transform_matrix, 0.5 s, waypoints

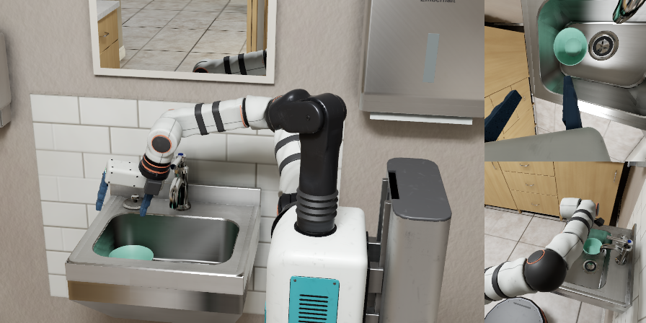R 455 -410 205, 33 -14 -93, -89 -37 -26, 90. Camera 41 1059 967, 11 -91 -39, -99 -13 1
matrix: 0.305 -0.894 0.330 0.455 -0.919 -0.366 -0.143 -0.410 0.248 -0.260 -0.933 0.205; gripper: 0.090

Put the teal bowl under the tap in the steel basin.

matrix: -0.012 -0.965 0.261 0.446 -0.959 -0.063 -0.276 -0.411 0.283 -0.254 -0.925 0.187; gripper: 0.064
